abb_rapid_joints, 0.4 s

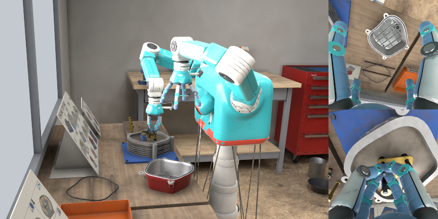R joints 106 39 -97 117 99 -63 56, 351 -64 931, 1 4 -100, 79 62 3, 1, tips 0 -6 124, 8 0 123, 0 9 124, -7 0 123. L joints 116 81 -76 128 -53 94 -132, 299 240 1140, -1 1 -100, -90 43 1, 126, tips 0 73 123, 73 0 123, 0 -73 123, -73 0 123. Torso joints 428. Base. Camera 600 1528 1469, -18 -95 -26, -98 17 3
T_ROB_R: MoveAbsJ [105.7,38.9,-97.2,116.6,99.1,-63.3,56.2], vmax, fine, tool0;
T_ROB_R: g_MoveTo 1.1;
T_ROB_R: Set_thumb [0.0,-5.7,123.9];
T_ROB_R: Set_index [7.6,0.0,122.9];
T_ROB_R: Set_middle [0.0,8.8,123.9];
T_ROB_R: Set_ring [-7.3,0.0,122.8];
T_ROB_L: MoveAbsJ [115.5,80.9,-76.3,128.4,-52.9,93.6,-132.2], vmax, fine, tool0;
T_ROB_L: g_MoveTo 126.1;
T_ROB_L: Set_thumb [0.0,72.7,123.1];
T_ROB_L: Set_index [72.8,0.0,123.1];
T_ROB_L: Set_middle [0.0,-72.8,123.1];
T_ROB_L: Set_ring [-72.8,0.0,123.1];
Set_torso [427.7];
Set_base [0.0,0.0,0.0];

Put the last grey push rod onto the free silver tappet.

T_ROB_R: MoveAbsJ [105.0,38.6,-97.8,116.8,97.6,-62.5,56.9], vmax, fine, tool0;
T_ROB_R: g_MoveTo 0.0;
T_ROB_R: Set_thumb [0.0,6.5,116.1];
T_ROB_R: Set_index [-8.4,3.0,112.9];
T_ROB_R: Set_middle [1.0,-11.1,111.1];
T_ROB_R: Set_ring [7.7,3.0,113.8];
T_ROB_L: MoveAbsJ [115.5,80.9,-76.3,128.4,-52.9,93.6,-132.3], vmax, fine, tool0;
